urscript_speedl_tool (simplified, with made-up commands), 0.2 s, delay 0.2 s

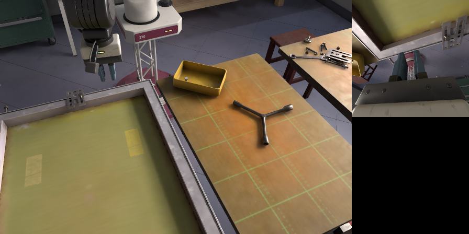R -188 499 596, 2 100 -4, -98 1 -18, 17. Camera 602, 0 75 66, 100 0 0

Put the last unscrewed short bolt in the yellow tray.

speedl(in_tool([0.007, 0.132, -0.011, 0.00, 0.03, -0.27]), a=5)
rq_move(208)
